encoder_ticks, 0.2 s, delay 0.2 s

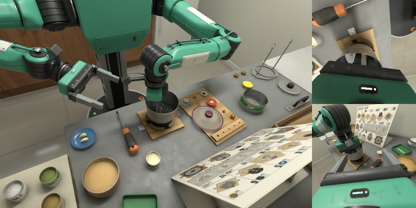R joints 126 72 -135 138 1 -13 -89, 510 -167 182, 63 73 -26, 76 -65 0, 110. L joints 81 15 -78 98 83 -101 142, 536 -20 62, 0 1 -100, -88 48 0, 15. Torso joints 544. Base. Camera 906 -231 550, -58 35 -74, 46 89 6
3479,2864,512,3621,2059,1903,1039,110,2973,2224,1157,3166,2988,904,3668,15,544,0,0,2048

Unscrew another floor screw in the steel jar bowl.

3479,2864,512,3621,2059,1902,1039,110,2978,2224,1164,3163,2997,897,3672,15,544,0,0,2048
